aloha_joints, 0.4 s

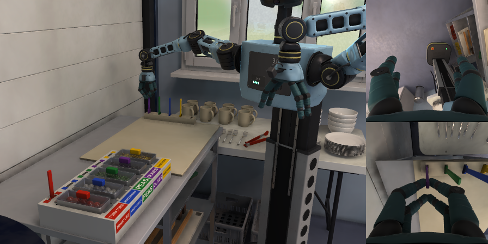R joints 62 112 -94 56 -64 72 0, 121 -771 145, 0 0 -100, -49 87 0, 0, tips 19 -7 130, 19 9 131, -19 5 130, -19 -4 130. L joints -11 131 33 126 -48 79 -42, 347 220 338, 0 0 -100, 0 -100 0, 112, tips 19 66 131, 19 -66 131, -19 -66 131, -19 66 131. Torso joints 784. Base. Camera 1220 760 619, -63 -71 -32, -75 66 1
[-0.188, 2.283, 0.573, 2.206, -0.830, 1.387, -0.728, 1.00, 0.019, 0.066, 0.131, 0.019, -0.066, 0.131, -0.019, -0.066, 0.131, -0.019, 0.066, 0.131, 1.081, 1.962, -1.636, 0.975, -1.109, 1.255, -0.007, 0.00, 0.019, -0.007, 0.130, 0.019, 0.009, 0.131, -0.019, 0.005, 0.130, -0.019, -0.004, 0.130, 0.784, 0.000, 0.000, 0.000]

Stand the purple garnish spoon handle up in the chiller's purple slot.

[-0.189, 2.284, 0.574, 2.205, -0.830, 1.387, -0.728, 1.00, 0.019, 0.066, 0.131, 0.019, -0.066, 0.131, -0.019, -0.066, 0.131, -0.019, 0.066, 0.131, 1.028, 2.011, -1.491, 0.996, -1.148, 1.352, 0.008, 0.00, 0.019, 0.023, 0.109, 0.019, -0.035, 0.093, -0.019, -0.034, 0.094, -0.019, 0.036, 0.092, 0.784, 0.000, 0.000, 0.000]
